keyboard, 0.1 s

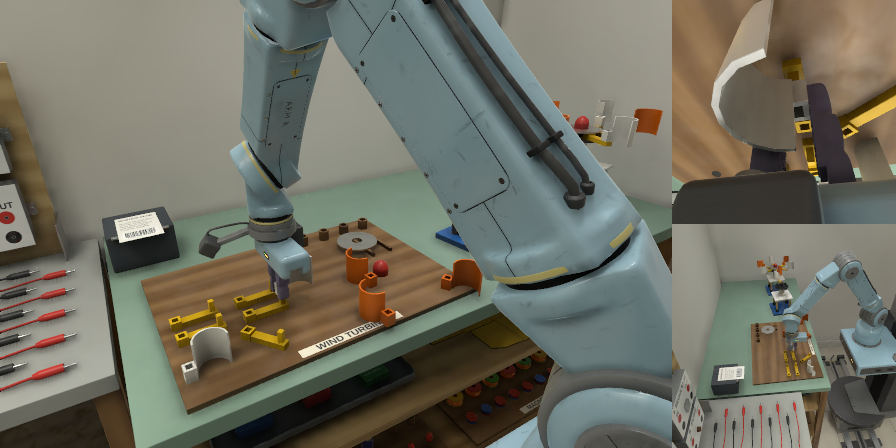R -101 367 579, -1 100 0, 51 1 -86, 15. Base. Camera 417, -1 42 91, 100 3 0

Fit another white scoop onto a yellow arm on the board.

> f2 x7
